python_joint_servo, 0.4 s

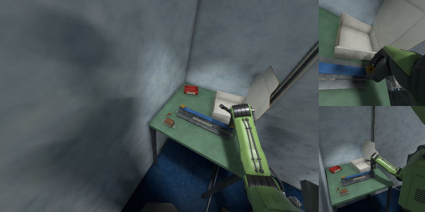R joints 23 30 91 -90 49, 555 -427 96, 0 0 -100, 57 -82 0, 22, tips 16 28 124, 22 65 126, 4 64 125, -12 58 122. Torso joints 739. Base. Head 1 45. Camera 131 1 677, 70 1 -71, 2 -100 0
arm.servo_j([0.400, 0.516, 1.582, -1.576, 0.863])
arm.gripper.move(0.022)
arm.move_thumb(0.016, 0.028, 0.124)
arm.move_index(0.022, 0.065, 0.126)
arm.move_middle(0.004, 0.064, 0.125)
arm.move_ring(-0.012, 0.058, 0.122)
torso.move(0.739)
base.move(0.000, 0.000, 0.000)
head.move(0.016, 0.790)

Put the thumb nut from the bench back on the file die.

arm.servo_j([0.392, 0.512, 1.573, -1.556, 0.860])
arm.gripper.move(0.007)
arm.move_thumb(0.018, 0.052, 0.115)
arm.move_index(0.021, 0.047, 0.120)
arm.move_middle(0.004, 0.057, 0.123)
